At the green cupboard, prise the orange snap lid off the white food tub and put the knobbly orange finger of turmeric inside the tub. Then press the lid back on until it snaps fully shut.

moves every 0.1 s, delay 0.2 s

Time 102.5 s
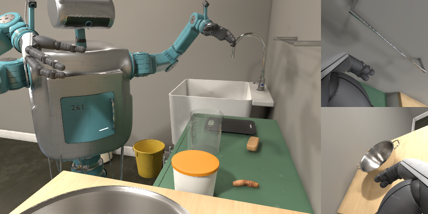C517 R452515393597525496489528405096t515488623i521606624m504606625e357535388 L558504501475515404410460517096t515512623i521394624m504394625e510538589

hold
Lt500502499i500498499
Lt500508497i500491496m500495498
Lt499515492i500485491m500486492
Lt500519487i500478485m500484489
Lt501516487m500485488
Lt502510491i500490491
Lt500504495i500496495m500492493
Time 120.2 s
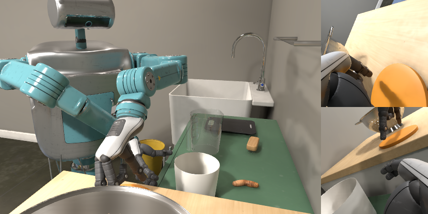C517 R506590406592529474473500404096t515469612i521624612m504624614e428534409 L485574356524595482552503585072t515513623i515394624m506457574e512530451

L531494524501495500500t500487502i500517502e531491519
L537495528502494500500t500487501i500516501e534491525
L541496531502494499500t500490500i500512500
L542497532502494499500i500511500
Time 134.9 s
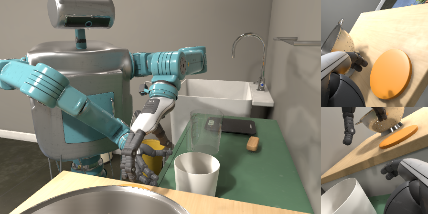C517 R506590406592529474473500404096t515469612i521624612m504624614e428534409 L496567368514598489551502586096t515532610i521375611m504373611e529524463

L480501478498501498500t500500501i501500500m500500501
L487501486499501498500t500501500m500499500
L494500493i500498499
hold
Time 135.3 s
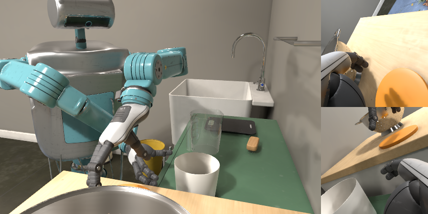C517 R506590406592529474473500404096t515469612i521624612m504624614e428534409 L485568357517598487552502585096t515530612i521376612m504375613e512524452

R500500500
hold
hold
hold
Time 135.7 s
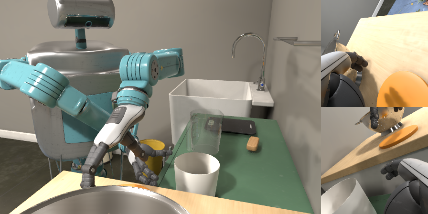C517 R506590406592529474473500404096t515469612i521624612m504624614e428534409 L484568356518597486553502585096t515532611i521375611m504374612e509524450

L501504500t500499501m500501500
L501509499t500496503i500502501m500502501
L501517499499499500500t500499500i500499500m500501500
L501522499t500497502i500501501m500501501
L501523500t500497501i500502501m500501500
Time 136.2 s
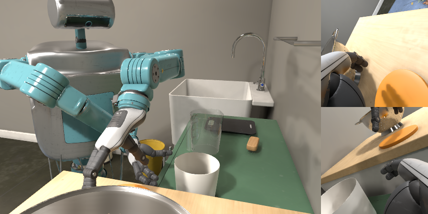C517 R506590406592529474473500404096t515469612i521624612m504624614e428534409 L484570355518597486553502585096t515530613i521376611m504375613e509525450

L500520500500500501500t500497502
L500516500t500498501m500501501
L500512500
L500509500
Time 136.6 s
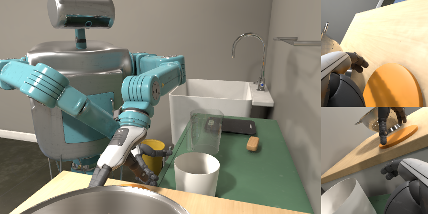C517 R506590406592529474473500404096t515469612i521624612m504624614e428534409 L484579355518597486552503585096t515527614i521377612m504376613e511530450

L500506500t500503498i500499500
Lt500502499
Lt500498501i500501500m500501500
Lt500498501i500501500
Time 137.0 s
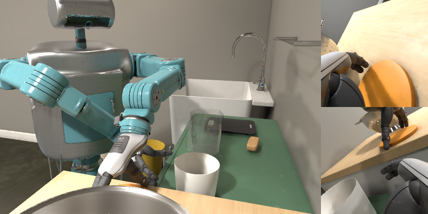C517 R506590406592529474473500404096t515469612i521624612m504624614e428534409 L484582355517597486552503585096t515528613i521377612m504376614e511532450

Lt500497502i500501501m500501501
Lm500501501
hold
Lt500497502i500501501m500501501
Li500502501m500501501
Lt500496502m500501501
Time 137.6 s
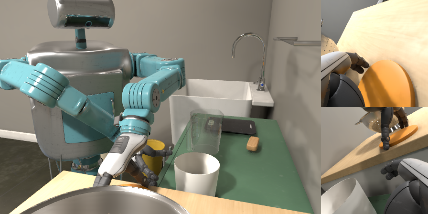C517 R506590406592529474473500404096t515469612i521624612m504624614e428534409 L484582355518597486552503585096t515528614i521379614m504378615e511532450

Lm500502501
hold
Lt501496502
Li500501501
hold
Lt501496502i500501501
Li500501501m500501501
hold
Lt501496502i500501501m500501501
Lt501496502
Lt501496502i500501500m500501500
Lt501495503i500502501m500501501
Lm500501501
hold
Lm500501500
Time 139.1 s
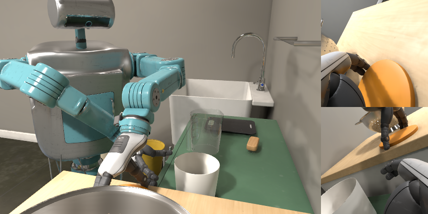C517 R506590406592529474473500404096t515469612i521624612m504624614e428534409 L484582355518597486552503585096t515524616i521383616m504382618e510532450

Lt501495502
Lm500501500
Lt501494502i500502501m500501501
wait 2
L500501499
hold
L500501499m500502500
Lt500496502
Li500503501
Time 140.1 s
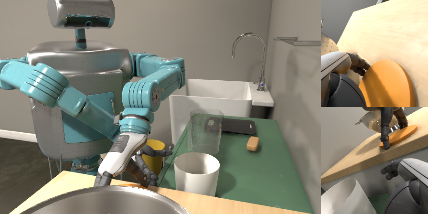C517 R506590406592529474473500404096t515469612i521624612m504624614e428534409 L485582355518597486552503585096t515522617i521383617m504383619e510532450

Lm500501501
L500500499
hold
L500498500
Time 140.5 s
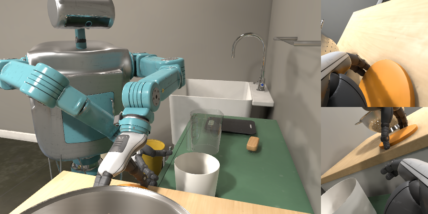C517 R506590406592529474473500404096t515469612i521624612m504624614e428534409 L484582355518597486552503585096t515523617i521383617m504383619e510532450

L500496500
L500493500
L500492500
L500494500
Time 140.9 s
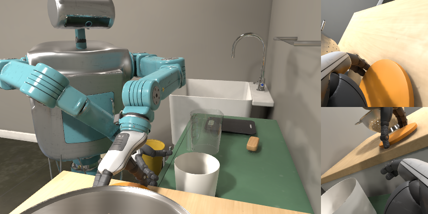C517 R506590406592529474473500404096t515469612i521624612m504624614e428534409 L484581355518597486552503585096t515522617i521383617m504383619e511532450

hold
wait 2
L500499500
L500498500
L501497500
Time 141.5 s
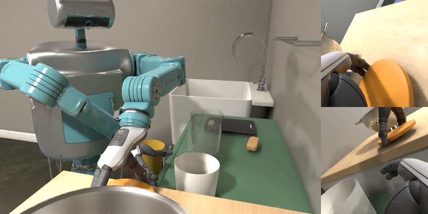C517 R506590406592529474473500404096t515469612i521624612m504624614e428534409 L484579355517597485552503585096t515522617i521383617m504383619e511531450

L502496502
L506494506
L509493510e515491508
L514493515
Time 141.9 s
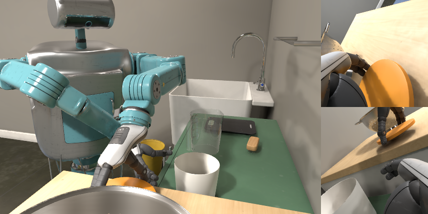C517 R506590406592529474473500404096t515469612i521624612m504624614e428534409 L485577356517597485552503585096t515522617i521383617m504383619e511530451

L518493519
L523494524
L526494528
L528496531501500500500e533493529
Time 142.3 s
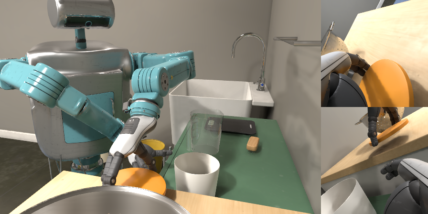C517 R506590406592529474473500404096t515469612i521624612m504624614e428534409 L490574361518597485552504585096t515522617i521383617m504383619e520527456

L530498533e531494530
L530500533e530497533
L531501533
L531503533
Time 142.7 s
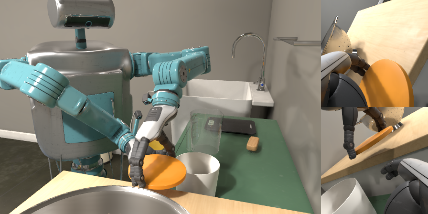C517 R506590406592529474473500404096t515469612i521624612m504624614e428533409 L502573374518597485552503585096t515522617i521383617m504383619e534524468

L530503532t500497502i500504502
L527505530
L524505526
L520506521e510500522
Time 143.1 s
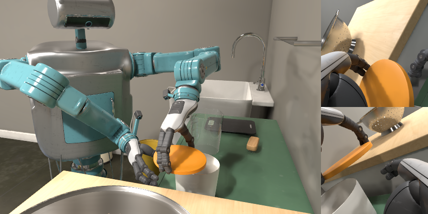C517 R506590406592529474473500404096t515469612i521624612m504624614e428534409 L515573388518597485552503585096t515523617i521383617m504383619e545525482

L516505517e507499517
L511504512e505502513
L507504508
L504502504
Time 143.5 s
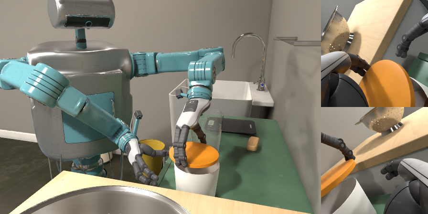C517 R506590406592529474473500404096t515469612i521624612m504624614e428534409 L524576398518597486552503585096t515523617i521384617m504384619e551526493

hold
hold
hold
L500502501499500500500
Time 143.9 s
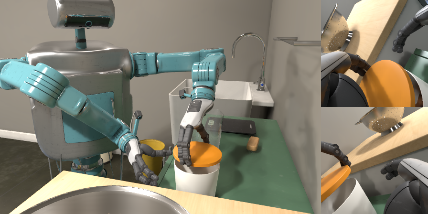C517 R506590406592529474473500404096t515469612i521624612m504624614e428534409 L526577400518597486552503585096t515523617i521384617m504384619e552527495

L500505502497500500500
L501508502497500500500
L501510502497500500500
L500511501
L499510500
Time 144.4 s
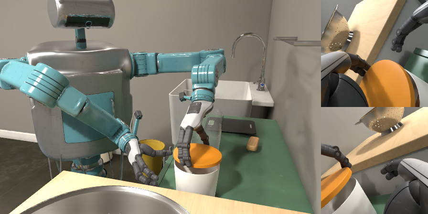C517 R506590406592529474473500404096t515469612i521624612m504624614e428534409 L526578401518597483552505585096t515523617i521384617m504384619e552529497

L498508498501500499500
L499506497502500498500
L499504498503500498500
L499503499t501497501i499502501
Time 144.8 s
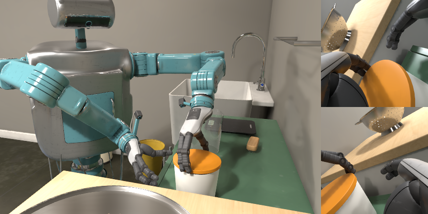C517 R506590406592529474473500404096t515469612i521624612m504624614e428534409 L526583400518597482552506585096t515523617i521384617m504384619e552530497

L500502499501500499500t500499500i500501500
L500501500t500501500i500499500m500499500
Lt498501499i500499499m500498499
Lt501503498i500498498m500498498
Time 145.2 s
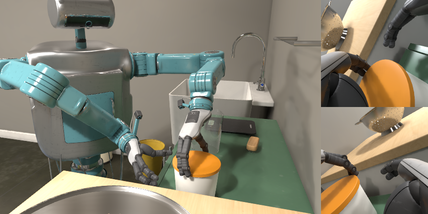C517 R506590406592529474473500404096t515469612i521624612m504624614e428534409 L526584400520597485552503585096t515523617i521384617m504384619e552530495

Lt501503498i500498498m500497498
Lt500503498m500497498
Lt500501499m500497498
Li500499500
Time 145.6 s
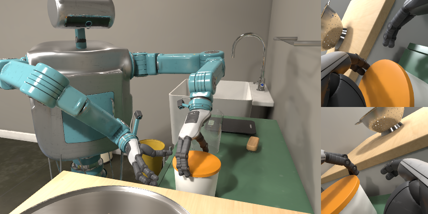C517 R506590406592529474473500404096t515469612i521624612m504624614e428534409 L526584400521597485552502585096t515527615i521381615m504380617e552530495

L500497500501500501500
L500494500502500501500i500499500
L501490499502500502500
L501488500502500503500t500497502i500502502m500503502
L502489500502500502500t500491505i500508506m500509506
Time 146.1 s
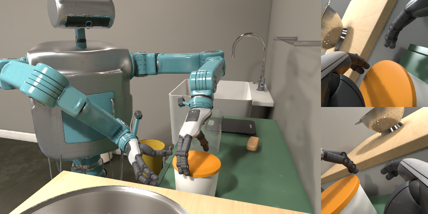C517 R506590406592529474473500404096t515469612i521624612m504624614e428534409 L526582400519597487552501585096t515527614i521380615m504378616e551530494

L501492500502500501500t500488507i500513508m500512508
L500496500501500501500i500514507m500512507
Li500514505m500512504
Lt500497502i500511503m500512502
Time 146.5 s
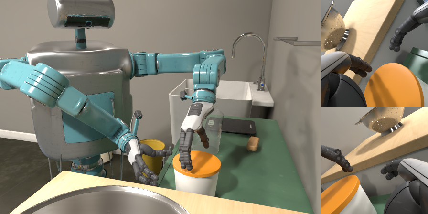C517 R506590406592529474473500404096t515469612i521624612m504624614e428534409 L526578400517598489552501585096t515518620i521389622m504388623e551528494

Lt500493503i500508502m500511501
Lt500488502i500506500m500505500
Lt500489502i500504500m500505500
Li500503500
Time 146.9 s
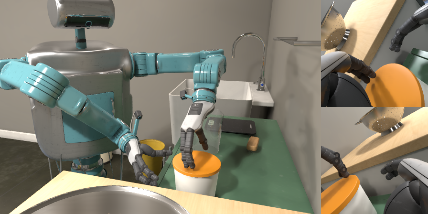C517 R506590406592529474473500404096t515469612i521624612m504624614e428534409 L526578400516598489552501585094t515511623i521403626m504403626e551528494

Lt500496500
Li500503500
Li501500500
L500502499t500496501i500503501m500503500
L500504499t499500500i500499500m500501500
L500506499
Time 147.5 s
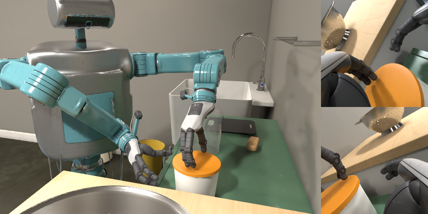C517 R506590406592529474473500404096t515469612i521624612m504624614e428534409 L526578400516598489552501585078t515500625i521408626m504406625e551528494

L500507500t500501499m500499500
L500510500t500499500i500499500m499500500
L501512500t501494501i500502500m500502500
L501514500
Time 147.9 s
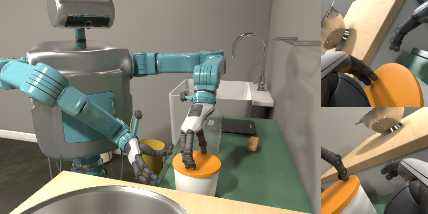C517 R506590406592529474473500404096t515469612i521624612m504624614e428533409 L526579400516598489552501585076t515499625i521409626m504407625e551529494

L501515500t501495501i501501500m500501500e500502499
L502517500t501496500i501500500e500502499
Lt501496500i501499500m500499500
L502517501t501497500i501498500
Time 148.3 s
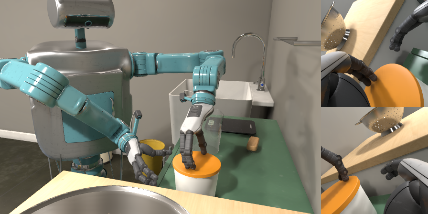C517 R505590407592529474473500404096t515469612i521624612m504624614e428534409 L526580400516598488552502585076t514501625i520410626m504409625e551529493

hold
Lm500499500
Li501497500
L502516501
L502514501
L502510501
L502505501
L502501501
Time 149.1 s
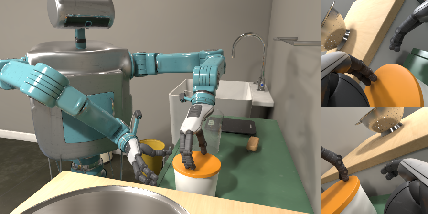C517 R506590407592529474473500404096t515469612i521624612m504624614e428534409 L526580400516598488552502585077t514501624i520410625m504407625e551529494

L501497501t501499500
L501495501
Lt500501500i500499500m500499500
L500499500
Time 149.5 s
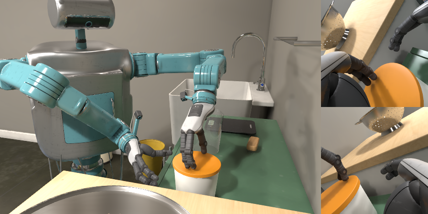C517 R506590406592529474473500404096t515469612i521624612m504624614e428534409 L526579400516598489552501585076t515499624i521408625m504407625e551528494

hold
hold
R498499502 L499496502
R495497505 L499491504
R490495509e497499497 L498484507
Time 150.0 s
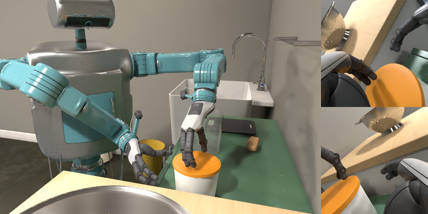C517 R506590406592529474473500404096t515469612i521624612m504624614e428534409 L526578400516598489552501585078t515500624i521407625m504407625e551528494

R486493513e496500496 L496477509
R485492515e496500496 L495471512
R486492514e497499497 L494468513
R489495511e498500498 L495470513
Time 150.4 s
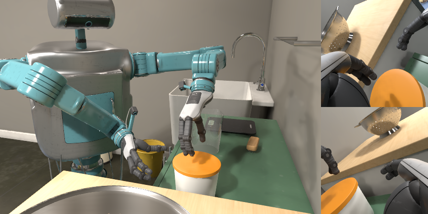C517 R501588411592529474473500404096t515469612i521624612m504624614e427533408 L525570403516598489552501585078t515500624i521407625m504407625e552525496

R493496507 L496474511
L497481508
R499500501 L498488505
L499495502
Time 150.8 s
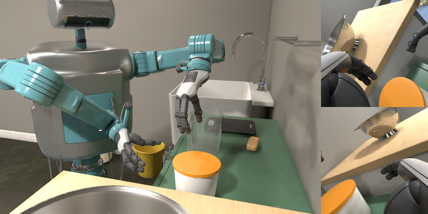C517 R497585415592529474473500404096t515469612i521624612m504624614e426533407 L523558409516598489552501585078t515500624i521407625m504407625e552520500

hold
L500500500
hold
hold
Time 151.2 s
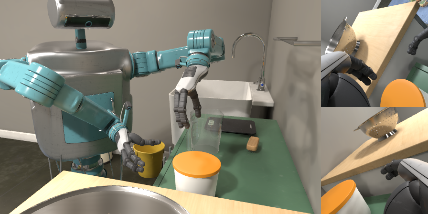C517 R497585415592529474473500404096t515469612i521624612m504624614e426533407 L523556410516598489552501585078t515500624i521407625m504407625e552519501

hold
hold
hold
hold
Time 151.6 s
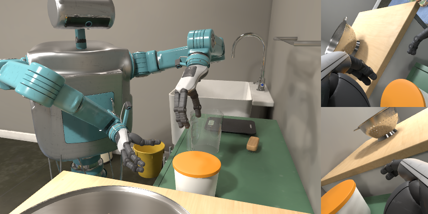C517 R497585415592529474473500404096t515469612i521624612m504624614e426533407 L523556410516598489552501585078t515500624i521407625m504407625e552519501

hold
hold
hold
hold
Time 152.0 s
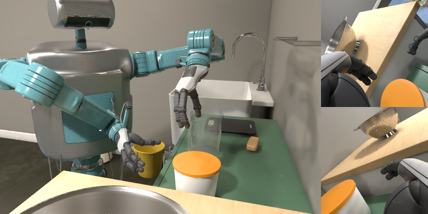C517 R497585415592529474473500404096t515469612i521624612m504624614e426533407 L523556410516598489552501585078t515500624i521407625m504407625e552519501

done
